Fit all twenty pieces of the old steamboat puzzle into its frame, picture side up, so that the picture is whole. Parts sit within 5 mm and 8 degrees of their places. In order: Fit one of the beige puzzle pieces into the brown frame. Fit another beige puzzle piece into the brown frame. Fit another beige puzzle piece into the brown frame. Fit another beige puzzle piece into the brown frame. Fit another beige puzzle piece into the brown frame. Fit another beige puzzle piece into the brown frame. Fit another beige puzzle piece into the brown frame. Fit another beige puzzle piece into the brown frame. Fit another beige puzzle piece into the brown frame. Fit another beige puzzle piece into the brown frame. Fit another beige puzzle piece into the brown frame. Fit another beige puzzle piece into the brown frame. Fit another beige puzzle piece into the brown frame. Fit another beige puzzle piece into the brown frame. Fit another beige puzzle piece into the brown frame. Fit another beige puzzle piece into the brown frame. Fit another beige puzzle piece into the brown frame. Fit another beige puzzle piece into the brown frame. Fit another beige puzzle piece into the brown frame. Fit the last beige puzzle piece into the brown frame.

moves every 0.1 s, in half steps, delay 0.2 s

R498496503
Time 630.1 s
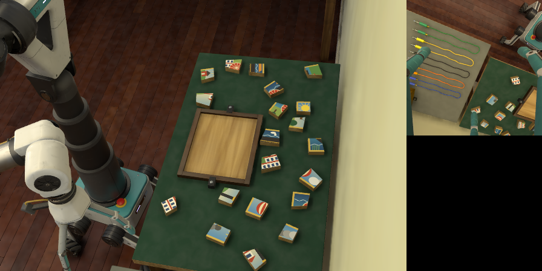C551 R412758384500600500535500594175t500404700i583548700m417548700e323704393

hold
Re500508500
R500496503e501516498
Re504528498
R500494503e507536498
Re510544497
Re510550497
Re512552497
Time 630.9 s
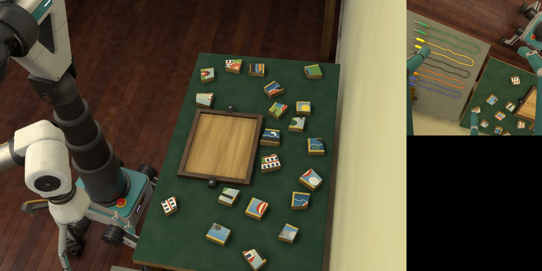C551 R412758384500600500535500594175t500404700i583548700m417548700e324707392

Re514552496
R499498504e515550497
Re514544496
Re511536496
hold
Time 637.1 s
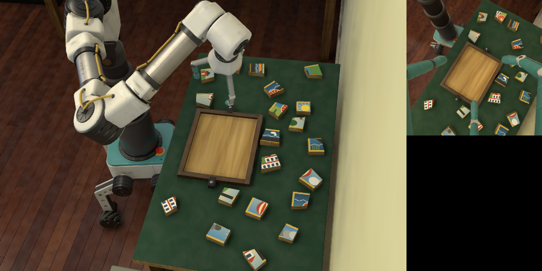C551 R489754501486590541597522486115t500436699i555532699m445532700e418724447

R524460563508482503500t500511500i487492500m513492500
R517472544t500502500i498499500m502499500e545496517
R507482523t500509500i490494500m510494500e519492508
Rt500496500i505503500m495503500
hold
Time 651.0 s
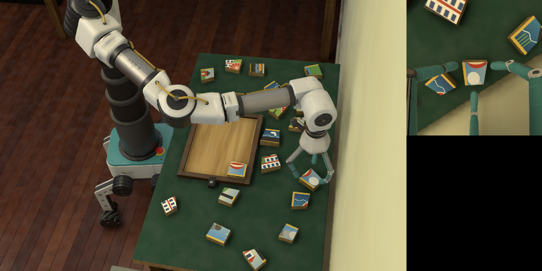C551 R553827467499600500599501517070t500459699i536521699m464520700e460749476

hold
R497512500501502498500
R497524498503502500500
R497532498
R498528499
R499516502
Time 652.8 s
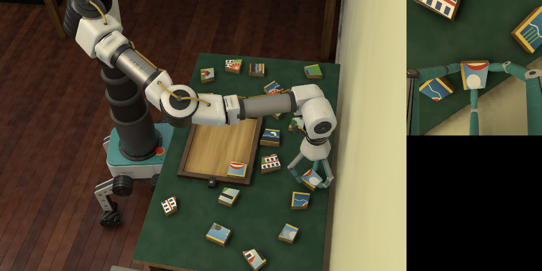C551 R554833467500600500599500515056t500465699i531518699m472516699e461752479

R496486502
R496474502
R495458503
R492446504498496499500t500504500i495494499
R485448509500488500500e492478481
R476454514500476500500
R458466521500454500500
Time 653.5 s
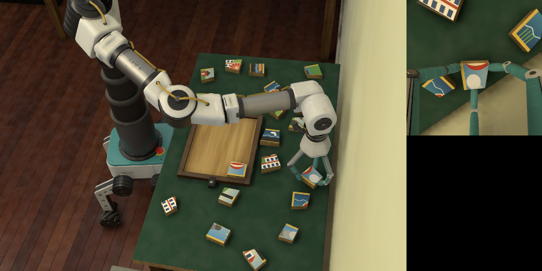C551 R553828467500600500599500515056t500465699i531518699m472516699e460750477

R441476530500434500500
R423486536500414500500
R411492542499402502500
R406496545500394503500
R403498548500392503500
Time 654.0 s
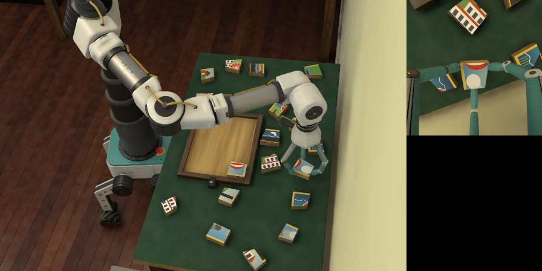C551 R545822470501600500589499546056t500465699i531517699m472516699e452748468

R403498546502390501500
R403496548502390501500e431474455
R403496546502390501500
R404496547499390502500
R404498547500390503500
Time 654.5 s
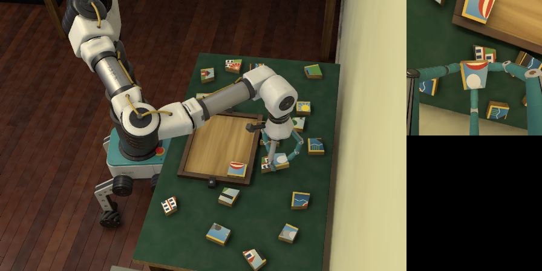C551 R527822479501600500534500594056t500465699i531517699m472516699e436745457

R404500547500392503500
R413504543502402501500
R422510538502414501500
R439514529500434500500
R458514521500452500500t500505499m502498500
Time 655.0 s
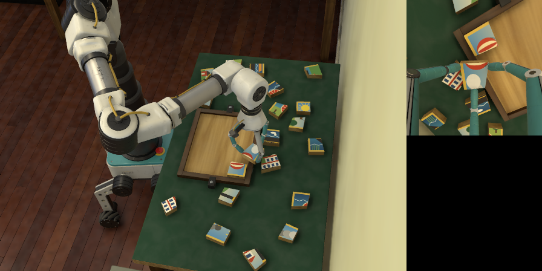C551 R508822488500600500461500592056t500465699i531517699m472516699e424740451

R474510513
hold
R496500505502496501500
hold
hold
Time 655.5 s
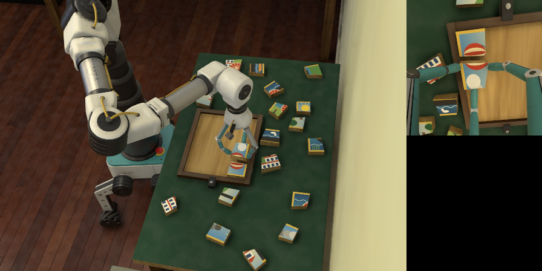C551 R500825492500600500434500575056t500465699i531518699m471516700e419738449

hold
R498508499498500499500
R498518496
R497528495497502500500
R498528493
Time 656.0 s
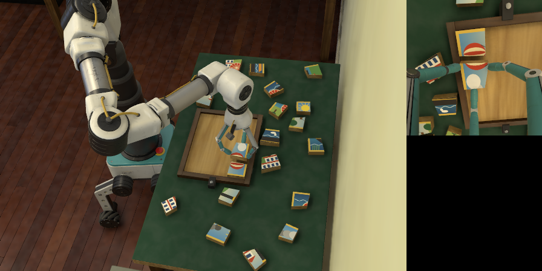C551 R500825492500600500433500575056t500465699i531518699m471516700e419738449

R499522494
R501514493t500504499i496496499m502499499
Rt500501500i499499500m501500500
Rt500499500i501500500m499500500
Rt500499500i501500500m499501500
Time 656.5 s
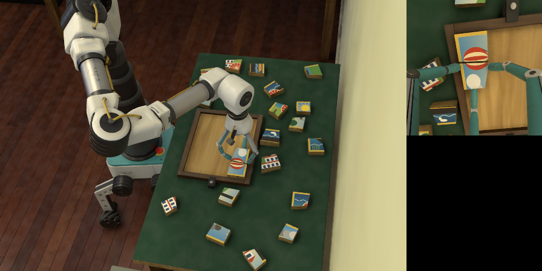C551 R500830490500600499434500575056t500465699i531518699m471516699e420740450

Rt500498500i502501500m498501500
Rt500498500i502501500m497501500
Rt500497500i503501500m497502500
Rt500498500i501501500m496502500
Rm497502500
hold
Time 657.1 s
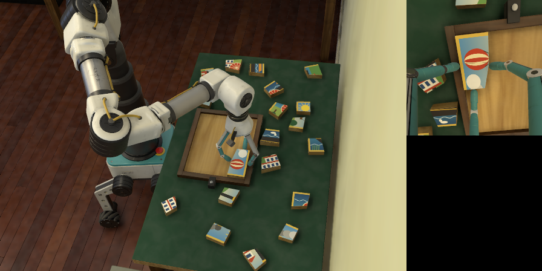C551 R500831489500600499434500575064t500461699i534519699m468518699e420740450

hold
R500480500
R501464496501500498500
R507452485501504498500
R512454471501508498500t500502500i498499500m502499500
R526462444500516500500t500503500i496498500m504498500
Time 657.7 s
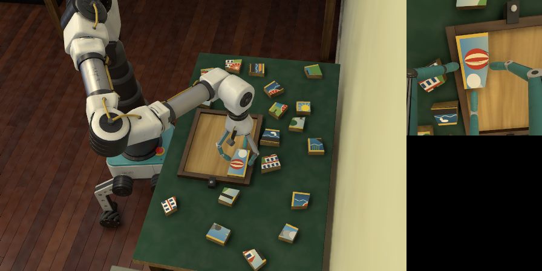C551 R500830489500600499434500575066t500461699i534520699m465520699e419739449

R537472417500524500500t500506500i493496499m508496499
R549482393500532500500t500501500i499499500m501499500
R557488377500536500500
R560494369500538500500e527500508
R561496365498538499500e539508513
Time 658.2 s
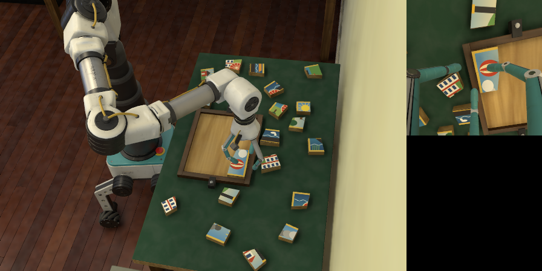C551 R506822477500600500443500582055t500465699i529517699m471517699e419737449

R561496365498538499500e545512517
R561494365498540499500e557518525
R561496365498540499500
R561498367498538499500
R555506378497536500500
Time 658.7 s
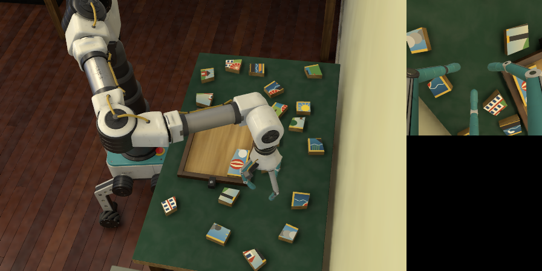C551 R517822453500600501464499593060t500463699i531518699m469518699e426739452

R547514395497532500500
R534522422496524499500
R522526446497516498500
R511518470
hold
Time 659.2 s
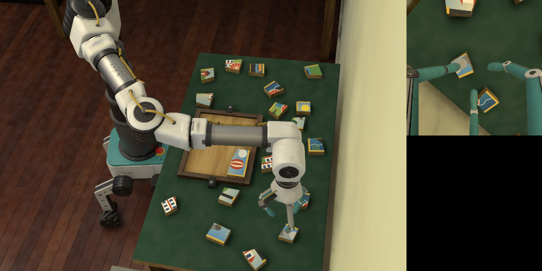C551 R530824427500600501490499599060t500463699i531518699m469518699e444742461

hold
hold
hold
hold
hold
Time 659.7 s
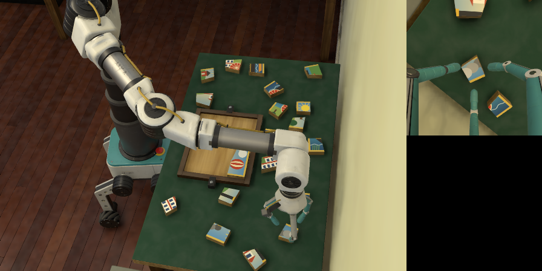C551 R532827422501600500493500600060t500463699i531518699m469518699e448743464

hold
R493496505
hold
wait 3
R495512503499504502500
R493526505499506502500
